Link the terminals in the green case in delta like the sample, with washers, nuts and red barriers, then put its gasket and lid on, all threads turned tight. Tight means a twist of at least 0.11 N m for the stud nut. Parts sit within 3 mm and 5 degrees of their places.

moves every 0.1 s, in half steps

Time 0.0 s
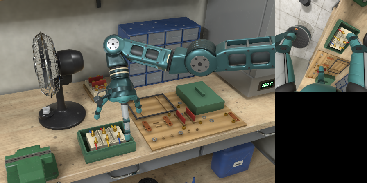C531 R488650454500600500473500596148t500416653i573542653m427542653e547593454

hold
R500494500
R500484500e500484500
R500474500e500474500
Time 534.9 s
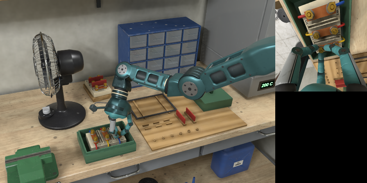C531 R484687482500600500534500594015t500482652i514508651m488507653e546619466

R500498500500510500500t500514493i483490490m518490488
R498500500500570500500t500509495
R500498500500608500500t500504498i492495495m511494493
R500498500502622502500t500505498i491495495m512493493
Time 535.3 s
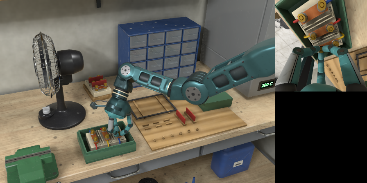C531 R484687482501600500565500576009t500487650i511507650m490506651e552627463

R500498500502624500500t500503499i495497498m506496497
R500498498500624500500t500501500i499500500m501500500
R498498500500582502500t500500499i500500499m499500500
R500500500500488502500t500499499i501500499m499501499
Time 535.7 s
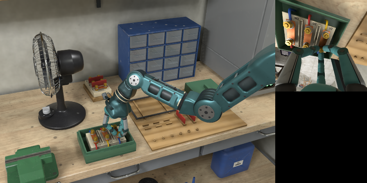C531 R484687482500600500600500509012t500486650i513507651m488507652e560636455

R500500500500412500500
R500500500500378500500
R498500500500376500500t500495503i504502502m498501501
R498500500498378500500t500500501i497498499m505497498
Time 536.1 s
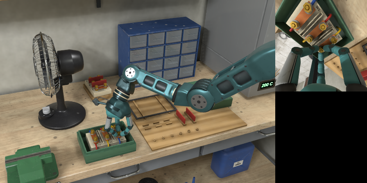C531 R484687483500600501569499572016t500483650i514508651m487508651e553628462

R498498498498396500500t500507498i489494495m513493494
R500498498498440502500t500513494i483490491m518490490
R498498500500498502500i486492492m516491490
R498498500500558500500t500507496
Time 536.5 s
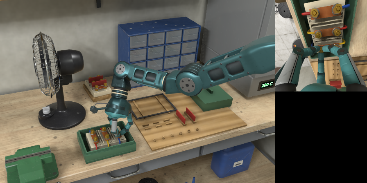C531 R484687482500600500532500595009t500487650i511507650m490506651e546619467

R498498500502600500500t500506497i489494493m513492492
R500498500502620500500t500507496i487493492m515491490
R500498500500624500500
R500498500500626500500
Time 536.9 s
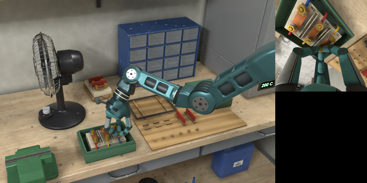C531 R484687482501600500589499546009t500487650i511507650m490506651e557632459

R498498500500612502500t500505497i491495495m510494494
R498498500502566502500t500501500i498499499m503499499
R498498498500524502500t500499500i501500500m499500500
R498498498500504500500t500499500i501501500
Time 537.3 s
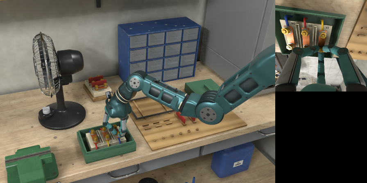C531 R484687482500600500600500496013t500485650i513507651m488507652e561636454

Rt500498500i501501500m500500499
Rt500498500i501501499m499501499
Rt500497500i502501499m498501499
Ri502501499m498501499
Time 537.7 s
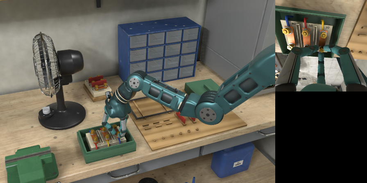C531 R484687482500600500600500496017t500483650i515509650m486508651e561636453

Rt500499500m499501500
Rt500498501i502501501m496502501
Rt500497501i503502502m496502501
Rt500496501i503502502m496502501
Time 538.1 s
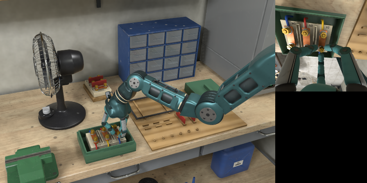C531 R484687482500600500600500496024t500480651i518510651m482510651e561636453

Rt500497501
Rt500498501i502501501m498501501
hold
R502502500500486500500i500500501m501500500
R502502500500442500500t500504499i495497498m505497498
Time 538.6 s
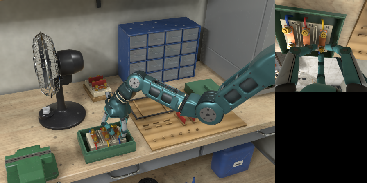C531 R484687482500600500600500499029t500477652i520511652m480511652e561636454

R502500502500400498500t500500501i499500500m501500500
R498498502500378500500t500500501
R498500502498376500500
R498500502498376502500
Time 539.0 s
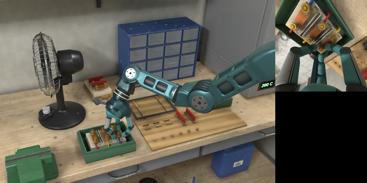C531 R484687482501600500572499569027t500478653i519511652m482511652e554629462

R498498500498390502500t500504499i498499500m502499500
R498496498500432502500t500506499i496498500m504498500
R500498498500474500500
Rt500504500i496498500m504498500
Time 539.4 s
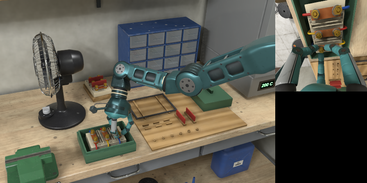C531 R484687482500600500528500596019t500483652i516509652m484509652e546618467

Rt500504500i496498500m504498500
Rt500504500i496498500m504498500
Rt500504500i496498500m504498500
Rt500502501i500500499m501500500
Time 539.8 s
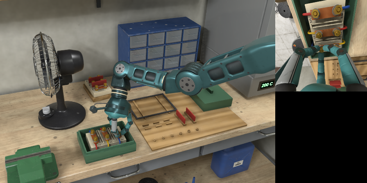C531 R484686482500600500528500596012t500487653i513507653m487507653e545618467

Rt500507496i490494494m510494494
Rt500515491i480489487m520488486
R500502500500508500500t500520487i474485481m526485480
R500500502500542500500t500518489i475486482m525486482
R500500502500578500500
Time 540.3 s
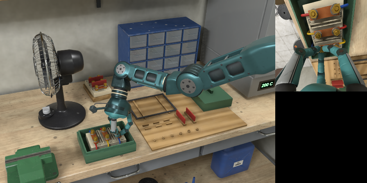C531 R484687482500600500539500592008t500489651i511506651m489506651e547620466

R500500500500596500500t500518489i476486483
R500498500500590500500
R500498500500558500500
hold
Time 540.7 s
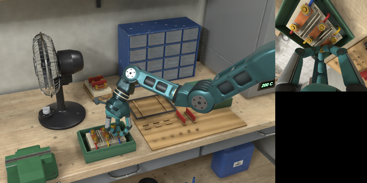C531 R484687482500600500582500557009t500489651i512507652m488507652e556631460

hold
hold
Rt500512493i481489488m519489488
Rt500503498i494497497m506497497
Rt500499500i501500500m499500500
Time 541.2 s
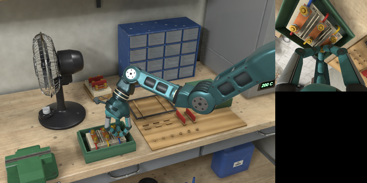C531 R484687482500600500583500556010t500489651i513507652m488507652e556631460

Rt500499500
Rt500498500i501501500m499501500
Rt500498500i501501500m499501500
Rt500494500i505503500m495503500
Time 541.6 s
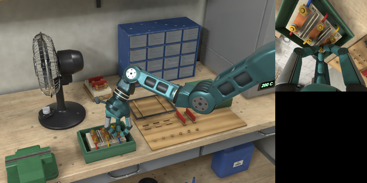C531 R484687482500600500583500556015t500486652i515508653m486508652e556631460

Rt500491500i506503500m494503500
hold
Rt500496501
hold
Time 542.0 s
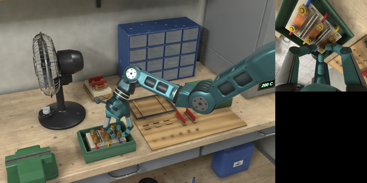C531 R484687482500600500583500555030t500477652i520512653m480511652e556631460

hold
hold
R500488500t500503500i497498500m503498500
R504474503t500505498i493496497m507496497
R522456514500504500500t500502500i498499500m502499500
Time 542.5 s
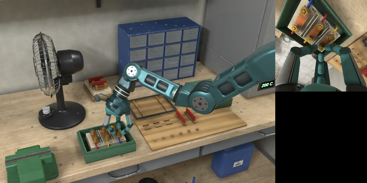C531 R484683483500600500583500555021t500480652i516509651m484509651e556631460

R548450529500506500500t500505498i494497497m506497497
R575464546500506500500t500511496i487493494m512493494
R593482559500508500500t500501500i498499500m502499500
R602496565500508500500t500495502i505503503m494503503
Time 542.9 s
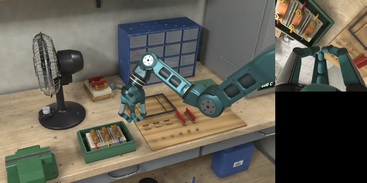C531 R500677492499600500586501551009t500485650i510506649m490506649e565636462

R602498565500508498500
R603500563500508498500i505503502m495503502
R603500563500508498500
R603502563500508498500
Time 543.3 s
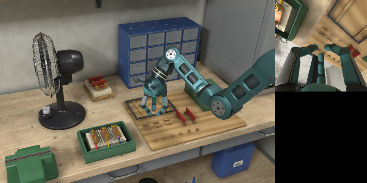C531 R521677505499600500589500546022t500480652i517510652m483510652e576640465

R600500564500508500500
R600502564498508500500
R599504562500508498500
R588514556500508498500
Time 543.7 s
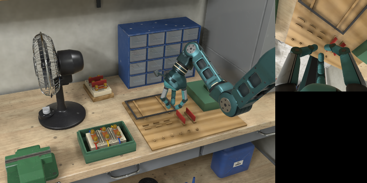C531 R542677518499600500591501541022t500480652i517510652m483510652e585641469

R573526545500506498500
R549536531500506498500
R527542517
R511538506
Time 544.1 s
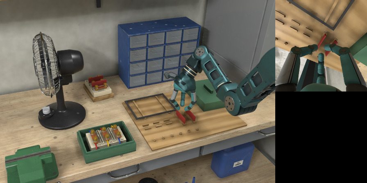C531 R551685524500600500593500538022t500480652i517510652m483510652e590641470

R502526500
R498512500
hold
hold
hold
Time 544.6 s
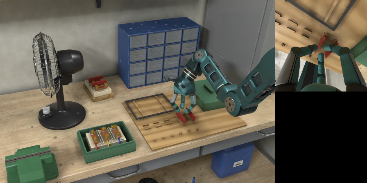C531 R551687524500600500593500538022t500480652i517510652m483510652e590642470

hold
R500506500
R500512498
R500514498
R500514498
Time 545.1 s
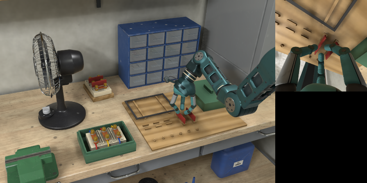C531 R551689524500600500593500538022t500480652i517510652m483510652e591642469

R500518500
R500520500
R500522500
R500520500
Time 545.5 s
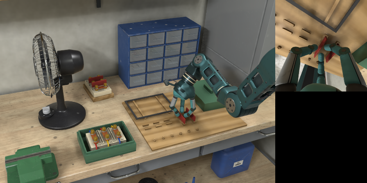C531 R551693524500600500593500538022t500480652i517510652m483510652e591642469

R500512500
R500504500
hold
Rt500504500i496498500m504498500
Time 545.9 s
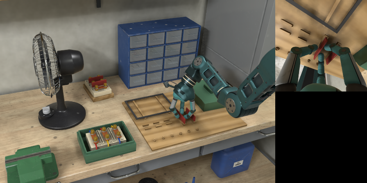C531 R551695524500600500593500538022t500480652i517510652m483510652e591642469

hold
Rt500504500i496498500m504498500
Rt500504500i496497500m504498500
Rt500504500i496498500m504498500
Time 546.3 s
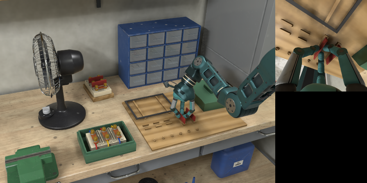C531 R551695524500600500593500538011t500486652i512507653m488507652e591642469

Rt500504500i496497500m504498500
Rt500504500i495497500m504498500
Rt500499500i495497500m501500500
Ri494497500
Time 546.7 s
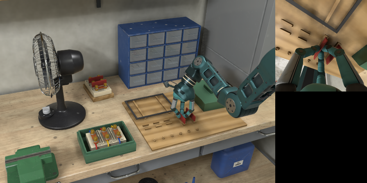C531 R551695524500600500593500538006t500486653i508505654m490506653e591642469

Rt500506497i493496496m507496496
Rt500516493i485491489m517490490
Rt500523487i478487481m524486482
R500498500t500523487i477486480m523486482
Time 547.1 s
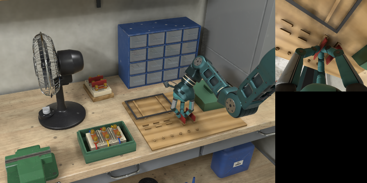C531 R551695524500600500593500538000t500489652i506503652m494503651e591642469

R500492500i477486481
R500482500t500521488i478486482
R500476500i478486482
R500474500
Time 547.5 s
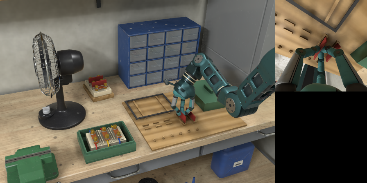C531 R551691524500600500593500538000t500489652i506503652m494503651e591642469

R500478500
R498484500i478486482m522486483
Ri478486482m522486483
Ri478486482m521486483
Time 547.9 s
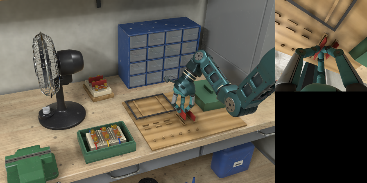C531 R551688524500600500593500538000t500489652i506503652m494503651e590642469

Ri479486482m521486483
Rt500521487i479485482m521485483
Ri479485482m521485483
Ri479485482m521485483
Ri479485482m521485482
Ri479485482m521485482
R500492500i479485482m521485482
R500478500i479485482m521485483
R489454494500500502500i479485482m521484483
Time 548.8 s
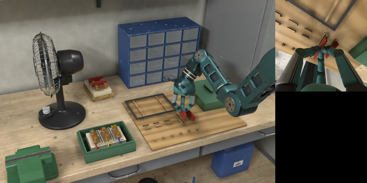C531 R551687524500600500593500538000t500489652i506503652m494503651e590642470

R468430484i479485482m520484482
R440428471i480484482m520484482
R410450456i480484482m520484482
R392476446498502502500i480484482m520484483
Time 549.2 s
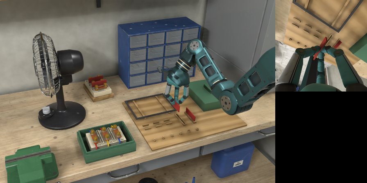C531 R540674518499600500593501538000t500489652i506503652m494503651e585640470

R384492441i480484482m520484483
R382498443i480484482m520483483
R384500441499500504500i480484482m520483482
R384500441t500522487i480484482m520483482
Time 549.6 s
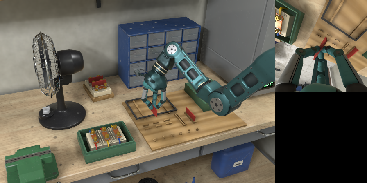C531 R516673506499600499593502537000t500489652i506503652m494503651e574638467

R384500443i480484483m520483483
R384500443i480484483m520483483
R384500443499500504500i481484483m520483483
R386500443i481483483m523487482
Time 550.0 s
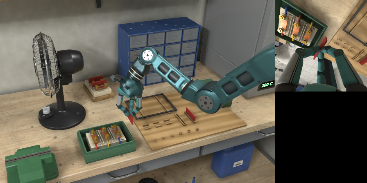C531 R492673495498600499593503537000t500489652i505503652m495503651e561633464

R388500444i477486481
R401502450501502504500
R416506459
R442518471
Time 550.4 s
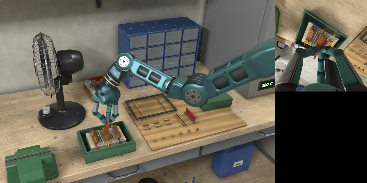C531 R471674484496600499593504536000t500489652i505503652m495503651e548624461

R468530486500500502500
R491536496
R500530502
R500520502
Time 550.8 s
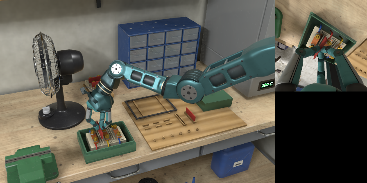C531 R467680482496600499593504536000t500489652i505503652m495503651e545621461

R500512500
R500506500
hold
hold
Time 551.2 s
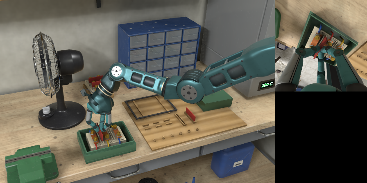C531 R467682482495600499593505536000t500489652i505503652m495503651e546621461

hold
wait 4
R500504500500498498500
R500506500
R498508500
